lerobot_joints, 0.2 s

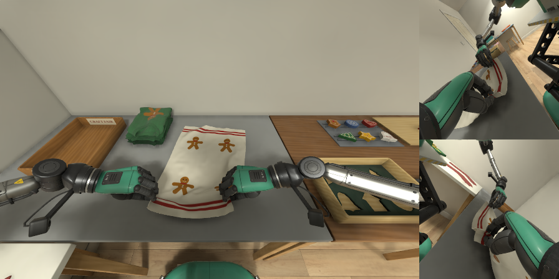R joints 58 73 -75 130 118 -34 -63, 325 -60 69, 2 40 -92, 2 92 40, 0, tips 17 43 121, 21 59 125, 4 58 124, -13 54 122, -28 56 109. L joints 106 94 -125 128 -38 42 90, 325 176 70, 5 -41 -91, -12 90 -41, 0, tips 16 -46 121, 20 -57 125, 5 -55 123, -13 -52 122, -28 -54 109. Torso joints 228. Base. Head 0 36. Camera 149 0 482, 71 0 -70, 0 -100 0
{"right_j1.pos": 58.5, "right_j2.pos": 72.8, "right_j3.pos": -75.5, "right_j4.pos": 130.2, "right_j5.pos": 117.7, "right_j6.pos": -34.1, "right_j7.pos": -63.1, "right_grip.pos": 0, "right_thumb_x.pos": 16.7, "right_thumb_y.pos": 43.3, "right_thumb_z.pos": 121.3, "right_index_x.pos": 20.6, "right_index_y.pos": 58.5, "right_index_z.pos": 125.0, "right_middle_x.pos": 4.3, "right_middle_y.pos": 57.9, "right_middle_z.pos": 124.3, "right_ring_x.pos": -12.7, "right_ring_y.pos": 53.7, "right_ring_z.pos": 121.9, "right_little_x.pos": -27.9, "right_little_y.pos": 56.0, "right_little_z.pos": 109.4, "left_j1.pos": 106.2, "left_j2.pos": 93.7, "left_j3.pos": -124.8, "left_j4.pos": 127.6, "left_j5.pos": -37.8, "left_j6.pos": 41.8, "left_j7.pos": 90.4, "left_grip.pos": 0, "left_thumb_x.pos": 16.0, "left_thumb_y.pos": -46.1, "left_thumb_z.pos": 121.3, "left_index_x.pos": 20.1, "left_index_y.pos": -57.0, "left_index_z.pos": 125.0, "left_middle_x.pos": 4.5, "left_middle_y.pos": -54.8, "left_middle_z.pos": 123.4, "left_ring_x.pos": -12.6, "left_ring_y.pos": -52.1, "left_ring_z.pos": 121.9, "left_little_x.pos": -27.6, "left_little_y.pos": -54.0, "left_little_z.pos": 109.3, "t1.pos": 227.8, "forward.pos": 0.0, "left.pos": 0.0, "turn_left.pos": 0.0, "pan.pos": -0.1, "tilt.pos": 36.1}

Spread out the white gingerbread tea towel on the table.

{"right_j1.pos": 60.2, "right_j2.pos": 71.5, "right_j3.pos": -77.5, "right_j4.pos": 130.7, "right_j5.pos": 110.6, "right_j6.pos": -34.1, "right_j7.pos": -56.4, "right_grip.pos": 0, "right_thumb_x.pos": 17.5, "right_thumb_y.pos": 52.9, "right_thumb_z.pos": 117.1, "right_index_x.pos": 20.2, "right_index_y.pos": 48.9, "right_index_z.pos": 121.6, "right_middle_x.pos": 4.7, "right_middle_y.pos": 54.7, "right_middle_z.pos": 123.3, "right_ring_x.pos": -12.7, "right_ring_y.pos": 53.6, "right_ring_z.pos": 121.9, "right_little_x.pos": -27.8, "right_little_y.pos": 56.0, "right_little_z.pos": 109.4, "left_j1.pos": 105.6, "left_j2.pos": 92.4, "left_j3.pos": -125.2, "left_j4.pos": 126.4, "left_j5.pos": -37.6, "left_j6.pos": 41.6, "left_j7.pos": 89.5, "left_grip.pos": 0, "left_thumb_x.pos": 18.2, "left_thumb_y.pos": -60.4, "left_thumb_z.pos": 114.1, "left_index_x.pos": 19.7, "left_index_y.pos": -43.6, "left_index_z.pos": 119.7, "left_middle_x.pos": 4.3, "left_middle_y.pos": -52.5, "left_middle_z.pos": 122.4, "left_ring_x.pos": -12.6, "left_ring_y.pos": -52.1, "left_ring_z.pos": 121.9, "left_little_x.pos": -27.6, "left_little_y.pos": -54.0, "left_little_z.pos": 109.3, "t1.pos": 227.8, "forward.pos": 0.0, "left.pos": 0.0, "turn_left.pos": 0.0, "pan.pos": -0.1, "tilt.pos": 36.1}
